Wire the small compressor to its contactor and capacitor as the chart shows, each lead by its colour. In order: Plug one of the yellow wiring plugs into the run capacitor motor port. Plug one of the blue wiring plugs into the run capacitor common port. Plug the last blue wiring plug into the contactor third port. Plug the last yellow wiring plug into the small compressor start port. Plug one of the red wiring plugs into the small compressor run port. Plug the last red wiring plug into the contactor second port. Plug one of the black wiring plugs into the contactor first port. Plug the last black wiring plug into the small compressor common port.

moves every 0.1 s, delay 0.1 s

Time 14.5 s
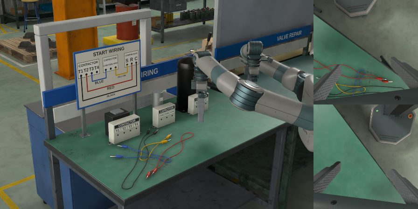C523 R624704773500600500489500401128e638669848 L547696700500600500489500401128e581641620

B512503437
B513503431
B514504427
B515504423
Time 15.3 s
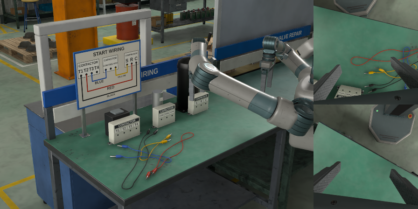C523 R652704798500600500448500414128e694669861 L552696764500600500449500414128e550641675

B516504417
B516504418
B515504420
B514504424
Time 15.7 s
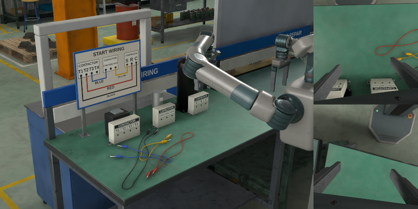C523 R672704807500600500429500429128e728669857 L566696797500600499430500429128e543641712

B513503429
B513503434
B511503440
B510503447
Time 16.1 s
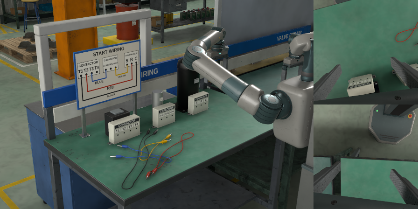C523 R690704810500600500416500446128e757669847 L585696822500600499416500445128e544641745

B509503454
B507502462
B505502470
B504501479
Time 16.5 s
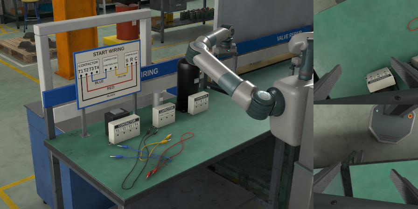C523 R702704810500600500410500457128e773669837 L598696836500600499410500456128e549641766

B503501488
hold
hold
hold
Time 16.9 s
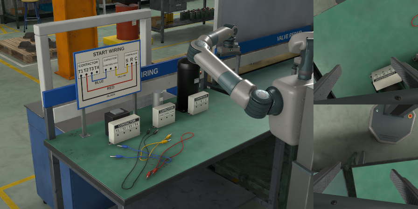C523 R704704810500600500409500460128e778669834 L602696839500600500409500459128e551641772

hold
hold
hold
hold
